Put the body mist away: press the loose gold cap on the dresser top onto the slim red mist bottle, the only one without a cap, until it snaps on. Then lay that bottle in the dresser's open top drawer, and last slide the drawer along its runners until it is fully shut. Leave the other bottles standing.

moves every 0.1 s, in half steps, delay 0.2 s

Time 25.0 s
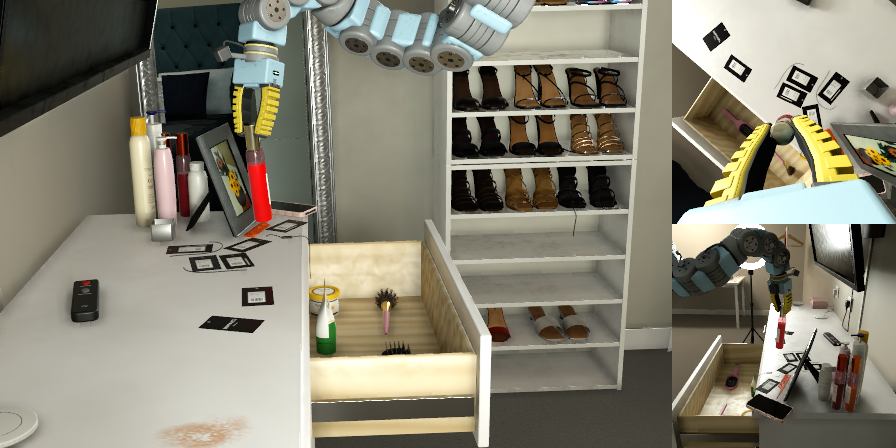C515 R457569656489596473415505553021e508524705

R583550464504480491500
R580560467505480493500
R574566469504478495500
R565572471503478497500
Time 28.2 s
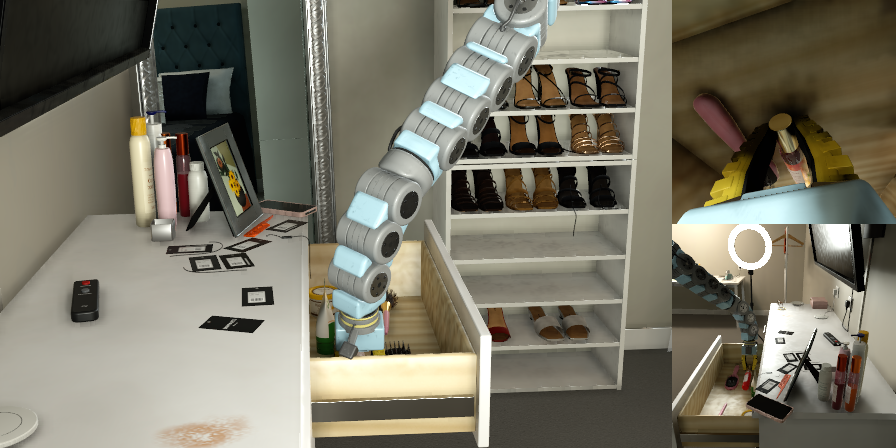C515 R501669604499597525400500497023e532564611

hold
R501502498498500499524
hold
hold
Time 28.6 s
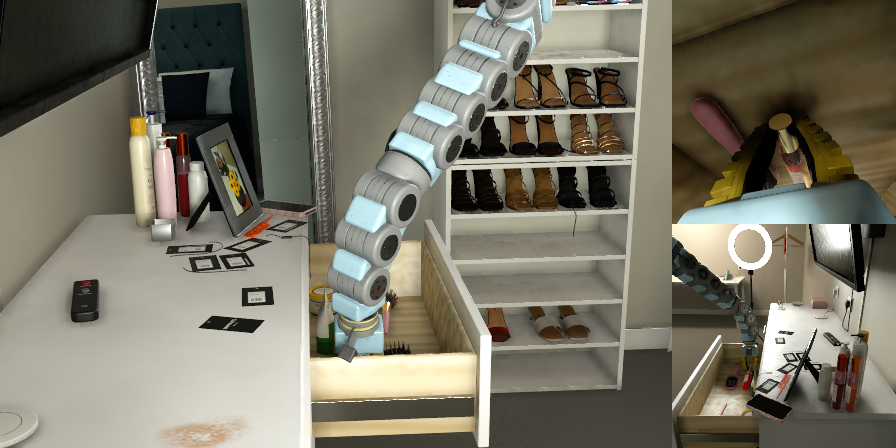C515 R500670604499597525400500497022e531564611

hold
hold
Re497494492
Re492488483
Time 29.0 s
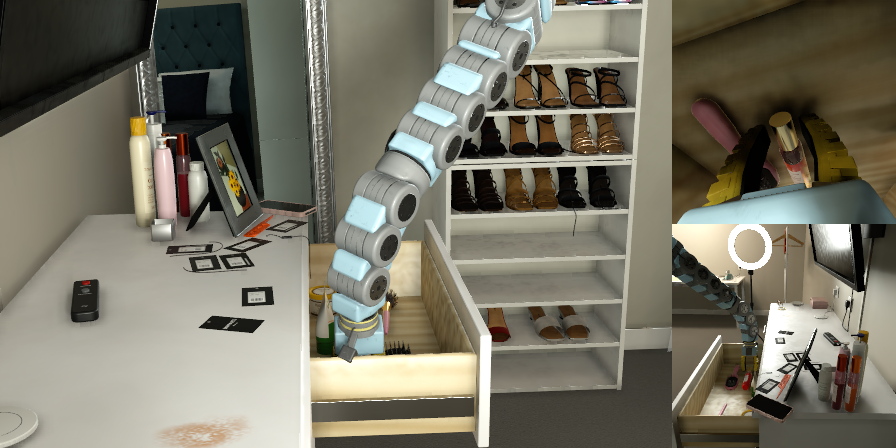C515 R500670604499597524400500497042e531564611

R498500499e488484482
R499500502e486484481
Re486484483
Re484486487
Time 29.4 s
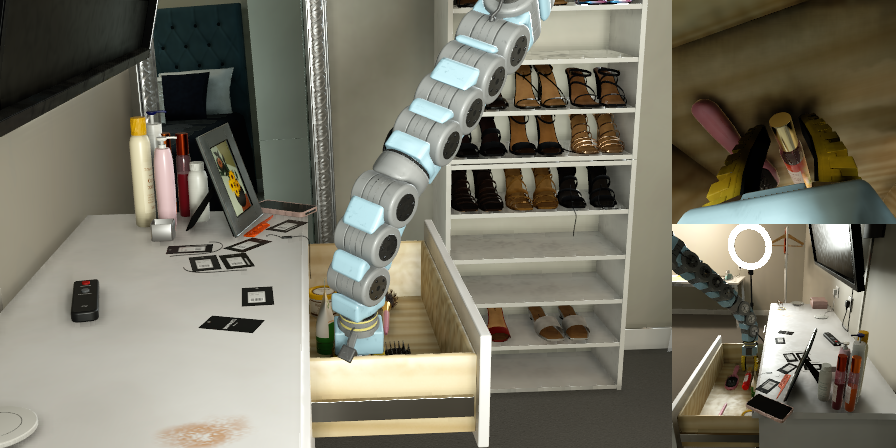C515 R500670604499597524400500497042e530562608

Re485490494
Re485492496
hold
Re486492498
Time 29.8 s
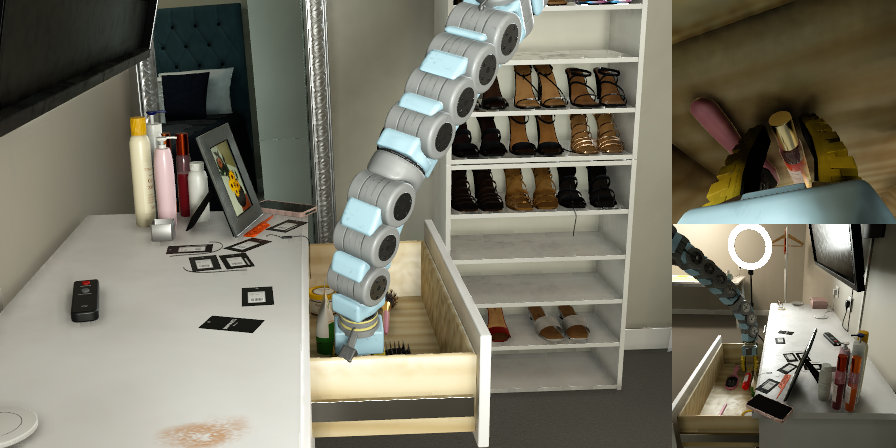C515 R500670604499597524400500497042e526559606

hold
Re487494501
hold
Re487496505
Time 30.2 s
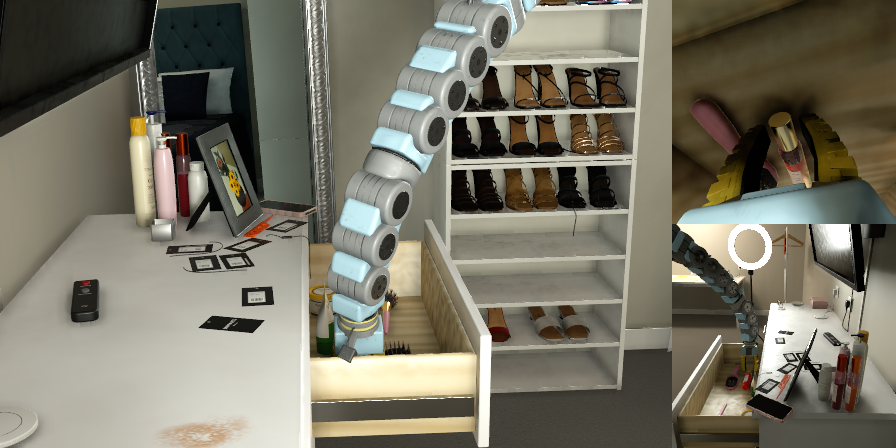C515 R500670604499597524400500497042e524558605

hold
Re489498506
hold
Re490500509
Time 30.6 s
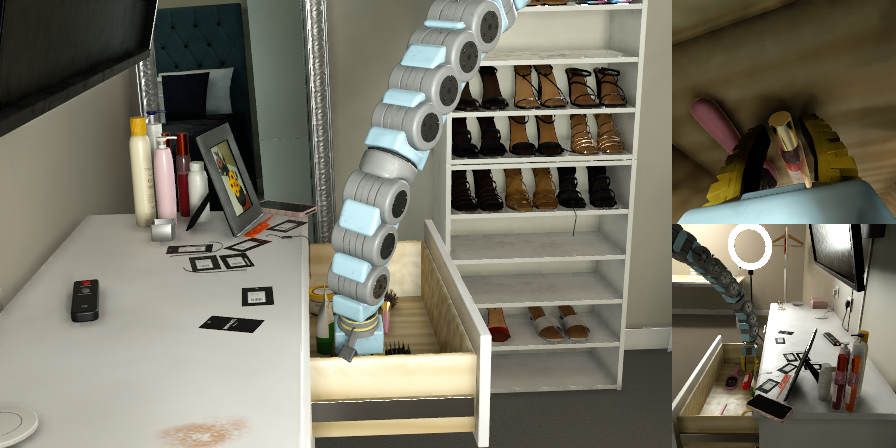C515 R500670604499597524400500497042e522557605

hold
Re493502512
hold
Re494504513
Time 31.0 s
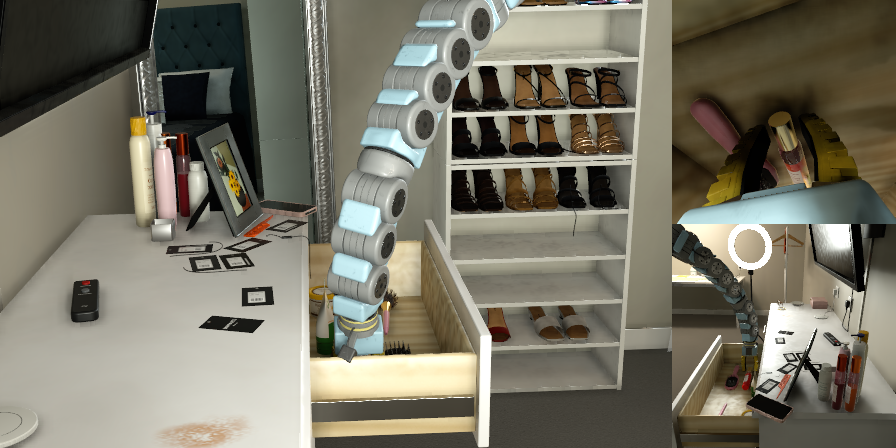C515 R500670604499597524400500497042e520557607

hold
Re497506516
hold
Re503510519
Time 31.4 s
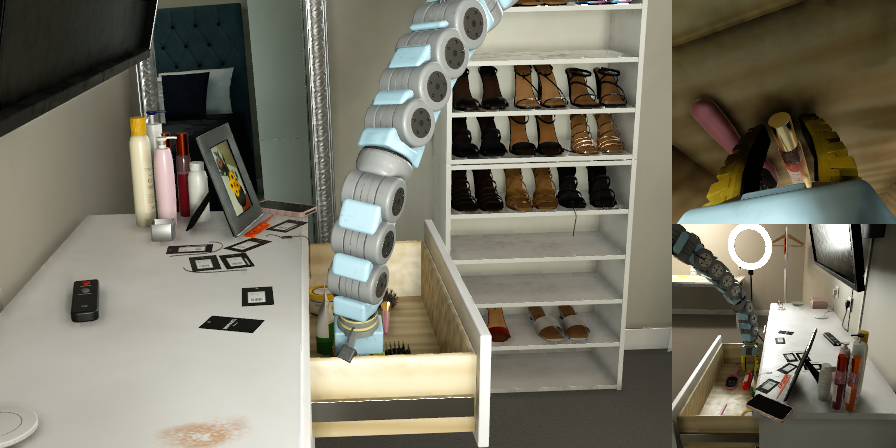C515 R500670604499597524400500497042e519557609

Re508514521
Re511516520
Re514516517
R502502501e520520515
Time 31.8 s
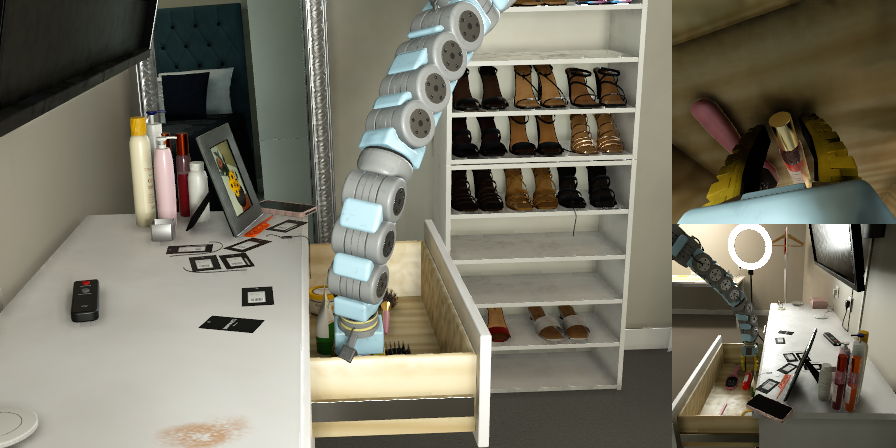C515 R500670604499597524400500497042e520560613

Re523520512
Re525520508
Re525520507
Re522516505
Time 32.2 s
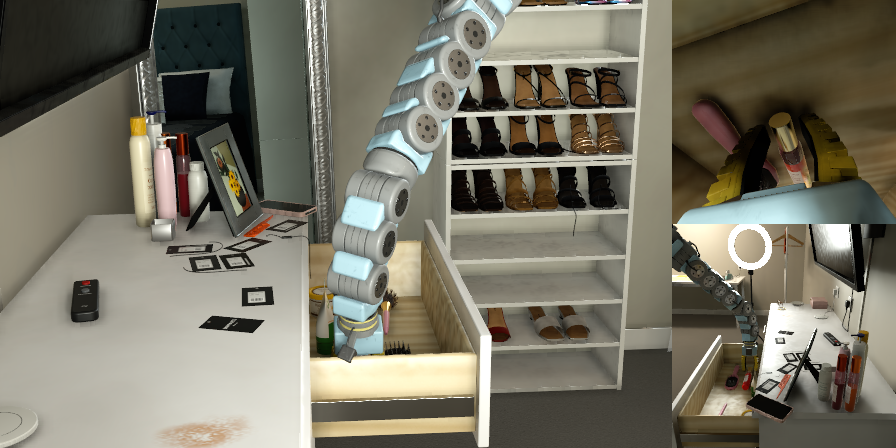C515 R500670603499597524400500497042e524563617

R500494500
R503476499
R505460498
R504452500499502502500
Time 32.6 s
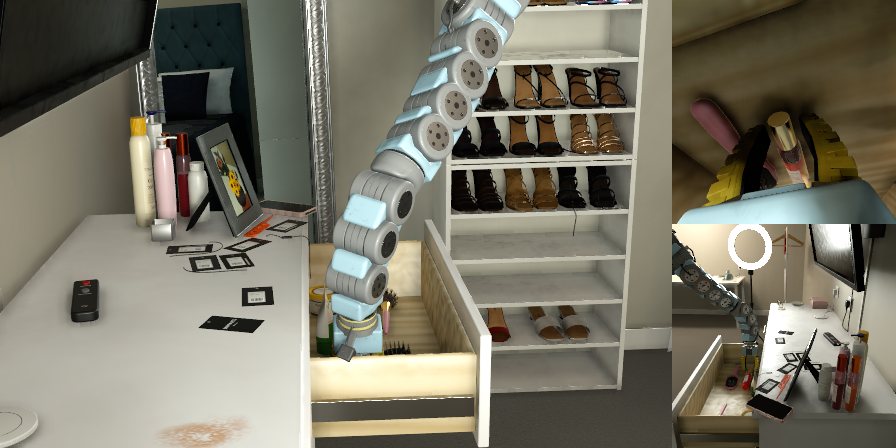C515 R500670604499597524400500497042e529567618

R506448501499504502500e551496498
R513448501499508502500e551490494
R520446500496514505500e561492494
R533450503495518507500
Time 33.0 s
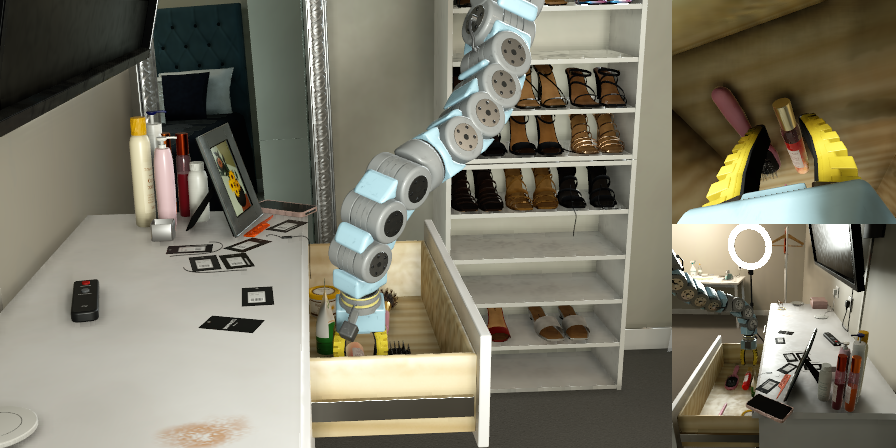C515 R502659604499597523400500499042e542569620

R538450503497520507500
R544442504496524509500
R550436506493528510500
R555436508493530510500
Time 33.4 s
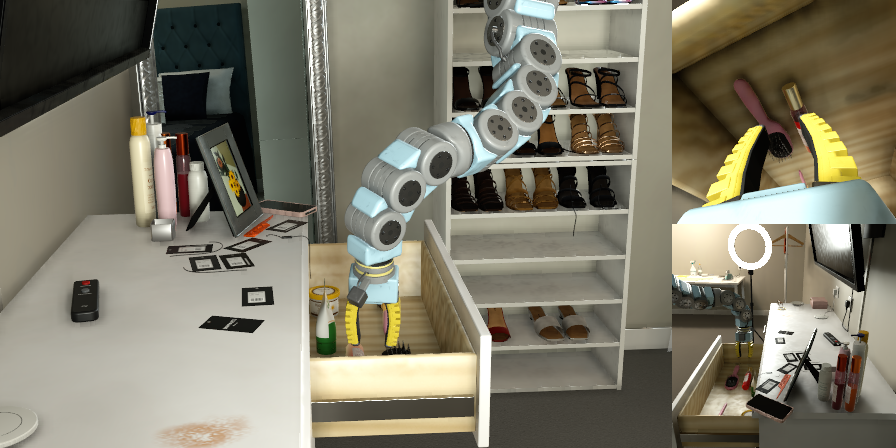C515 R508647604498598519401495511042e557567619

R560434508493530510500
R563438510493530510500
R566446513493532510500
R571458513493532512500
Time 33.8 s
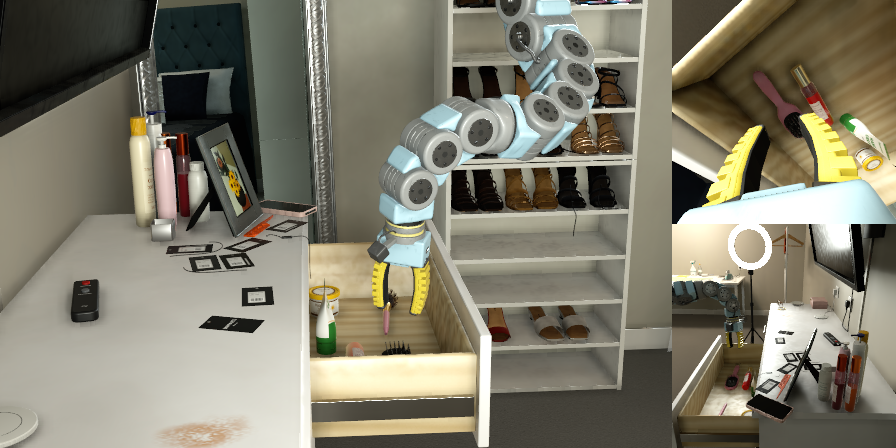C515 R520632606493599513406489533042e577561620

R574472515493532512500e595460521
R576486520494530513500e593472538
R575496519494530513500e586486552
R573506523492530514500e581494565
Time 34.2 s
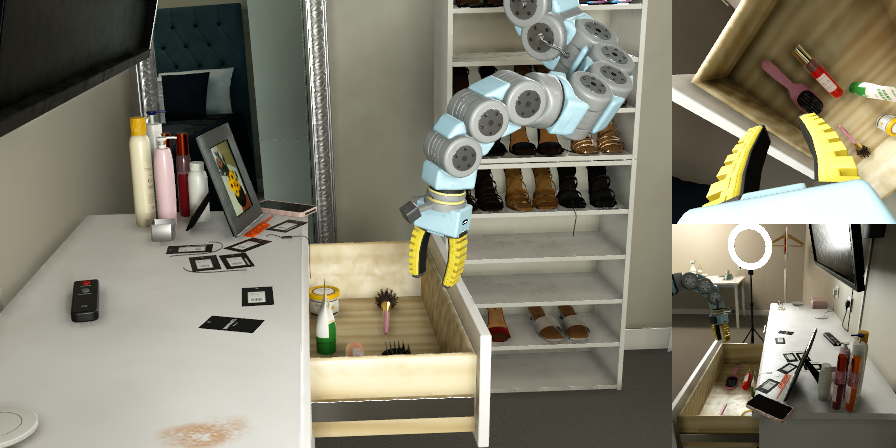C515 R535623610488599508418485556042e597553624

R576516526492530514500e576502581
R568524534492530514500e564508589
R562532538490530513500e553510590
R552540542488530512500e540514589
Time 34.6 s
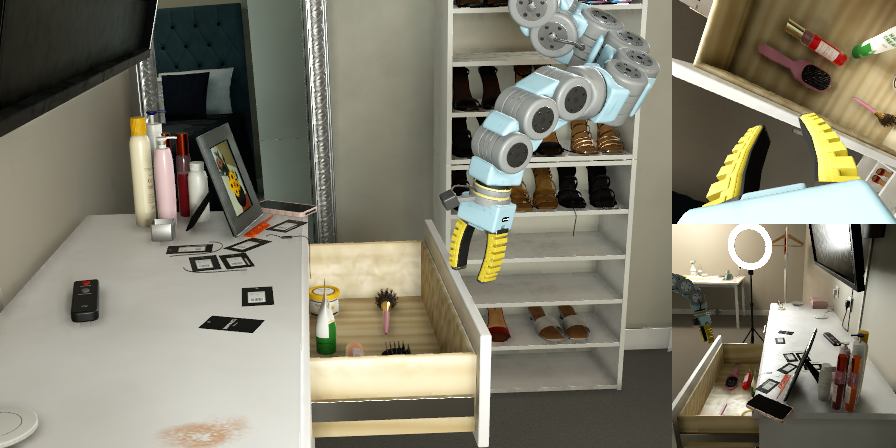C515 R552623616479598506436481574042e615551638

R542548544486530512500e529520589
R532554553486530512500e517530592
R519558556484528511500e510532587
R511562561484528511500e515526567
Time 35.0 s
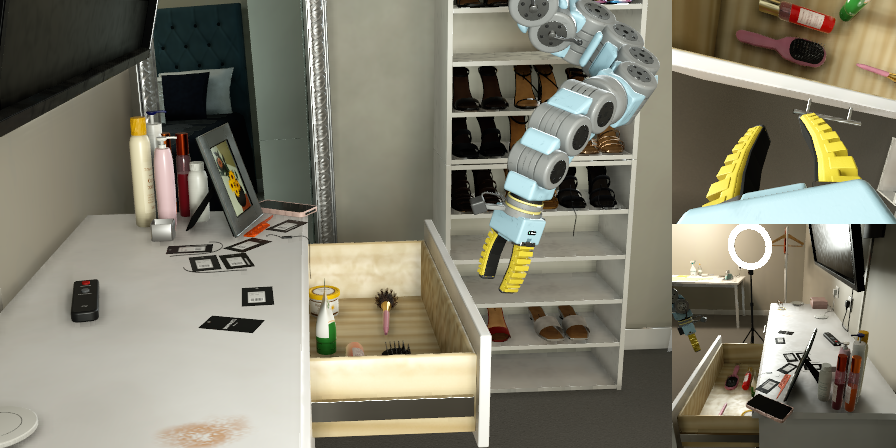C515 R563632625471596504456483588042e624555658

R509564560484530511500e521524546
R505562559483528510500
R500560556483526510500
R501550548488522508500
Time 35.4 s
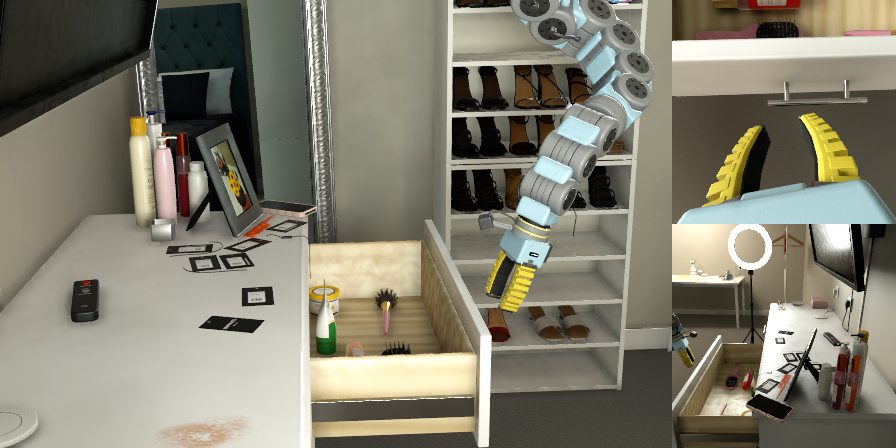C515 R566646638463593501479490597042e628561673

R499534532491514507500
R500520520494508504500
hold
R498498499
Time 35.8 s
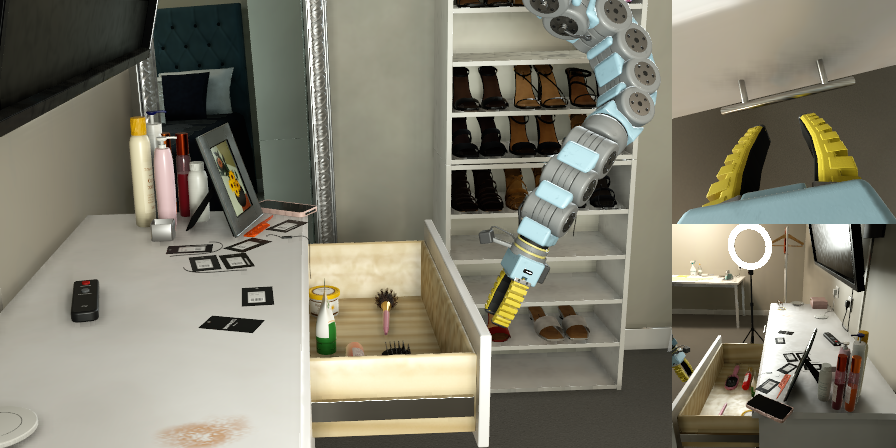C515 R567657648457590498495499600042e631567679

hold
hold
R490500498
R478500499501500498500
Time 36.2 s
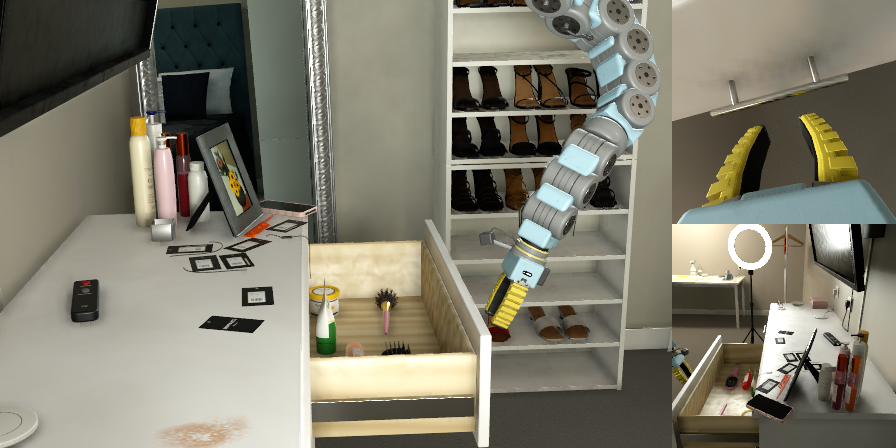C515 R567658650457590498497500600042e632567680

R470498500
R470498500
R471500501
R468500499
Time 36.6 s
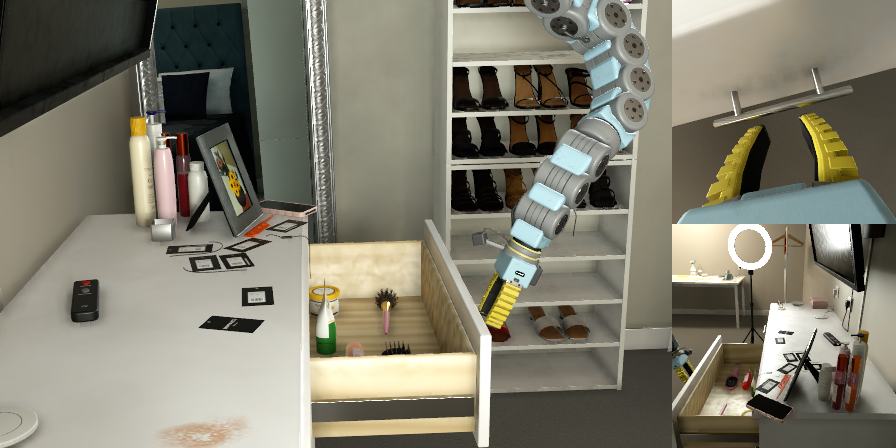C515 R562658649457590498496500600042e628570682

R452498499502500501500
R430496496e443526517
R413496495e427530518
R405496494e423528512
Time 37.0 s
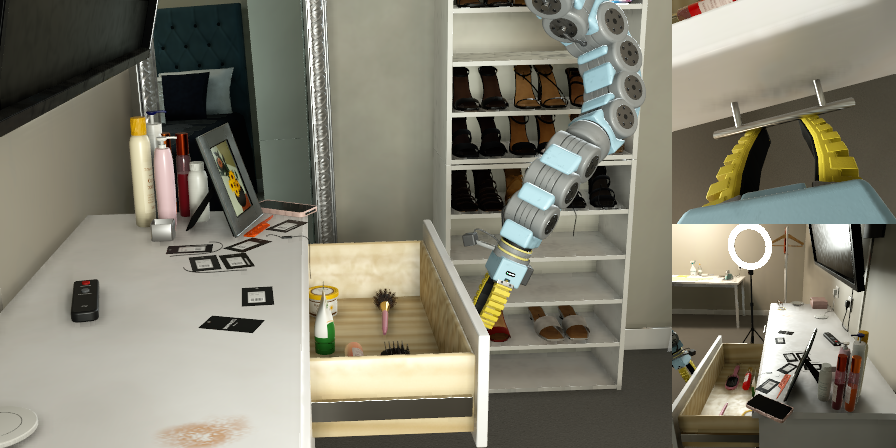C515 R558658650459591499496500600041e622572684

R402494495
R400492494
R400492494
R398492493
